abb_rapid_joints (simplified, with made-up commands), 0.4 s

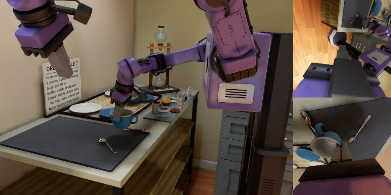R joints 73 7 96 93 -76 -127 136, 461 46 112, 24 -14 -96, 17 98 -10, 7. L joints 161 46 -5 66 32 -124 10, 458 481 368, -7 -53 -85, -22 -82 53, 0. Torso joints 738. Base. Camera 201 1000 464, 15 -95 -26, -99 -16 2
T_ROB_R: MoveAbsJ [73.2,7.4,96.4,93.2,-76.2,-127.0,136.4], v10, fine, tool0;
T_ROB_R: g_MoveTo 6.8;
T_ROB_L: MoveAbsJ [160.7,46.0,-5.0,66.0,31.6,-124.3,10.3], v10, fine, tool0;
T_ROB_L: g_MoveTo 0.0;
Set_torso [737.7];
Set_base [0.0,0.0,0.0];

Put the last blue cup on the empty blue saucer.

T_ROB_R: MoveAbsJ [70.8,16.5,99.2,101.6,-80.0,-124.8,121.7], v100, fine, tool0;
T_ROB_R: g_MoveTo 0.2;
T_ROB_L: MoveAbsJ [160.9,46.0,-5.0,66.2,31.5,-124.1,10.2], v10, fine, tool0;
T_ROB_L: g_MoveTo 0.3;
